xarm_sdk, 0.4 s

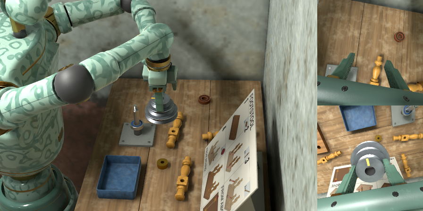R 514 -101 1074, -1 1 -100, 0 100 1, 56. L 494 185 923, 4 49 -87, 99 -11 -1, 66. Base. Camera 659 -1313 1992, -10 79 -61, 100 9 -5
right.set_servo_cartesian([514.0, -100.7, 1074.1, 179.7, -0.3, 180.0])
right.set_gripper_position(430)
left.set_servo_cartesian([494.4, 185.2, 922.8, -179.2, -29.8, 83.5])
left.set_gripper_position(511)
base.move(0.0, 0.0, 0.0)

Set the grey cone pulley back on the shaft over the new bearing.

right.set_servo_cartesian([513.8, -100.6, 1075.9, 179.6, -0.2, 180.0])
right.set_gripper_position(327)
left.set_servo_cartesian([563.3, 248.4, 888.5, -179.8, -29.9, 81.8])
base.move(-0.1, 0.0, 0.0)
